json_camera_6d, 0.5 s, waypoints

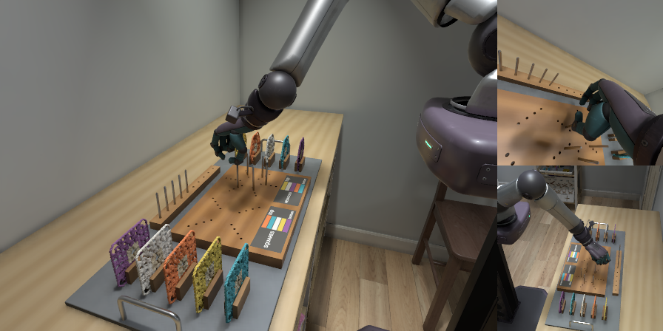R -54 -9 751, -8 87 48, -76 -36 53, 6, tips 17 31 106, 18 62 108, 6 43 68, -10 42 59, -22 41 53. Base. Camera 421, 0 -90 -43
{"arm": {"position": [-0.054, -0.009, 0.751], "rotation": [-0.639, 0.324, -0.697, -0.765, -0.362, 0.533], "gripper": 0.006, "thumb": [0.017, 0.031, 0.106], "index": [0.018, 0.062, 0.108], "middle": [0.006, 0.043, 0.068], "ring": [-0.010, 0.042, 0.059], "little": [-0.022, 0.041, 0.053]}, "base": [0.000, 0.000, 0.000]}

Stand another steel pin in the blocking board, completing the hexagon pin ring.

{"arm": {"position": [-0.154, 0.001, 0.738], "rotation": [-0.353, 0.398, -0.847, -0.930, -0.245, 0.273], "gripper": 0.006, "thumb": [0.017, 0.032, 0.106], "index": [0.018, 0.062, 0.108], "middle": [0.006, 0.043, 0.074], "ring": [-0.010, 0.040, 0.066], "little": [-0.021, 0.040, 0.058]}, "base": [0.000, 0.000, 0.000]}
